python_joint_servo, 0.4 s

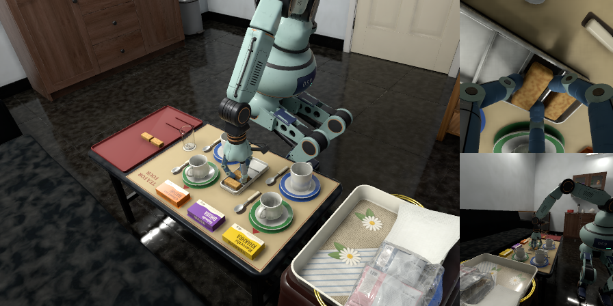R joints 72 61 83 24 33 -4, 131 -552 461, 0 -1 -100, 3 -100 1, 31, tips 0 -25 148, 19 12 146, -19 12 146. Torso joints 23. Base. Camera 741 -1175 1240, -57 55 -62, 74 67 -8
arm.servo_j([1.257, 1.068, 1.452, 0.426, 0.581, -0.065])
arm.gripper.move(0.031)
arm.move_thumb(0.000, -0.025, 0.148)
arm.move_index(0.019, 0.012, 0.146)
arm.move_middle(-0.019, 0.012, 0.146)
torso.move(0.023)
base.move(0.000, 0.000, 0.000)

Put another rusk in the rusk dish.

arm.gripper.move(0.040)
arm.move_thumb(0.000, -0.030, 0.148)
arm.move_index(0.023, 0.015, 0.146)
arm.move_middle(-0.023, 0.014, 0.146)
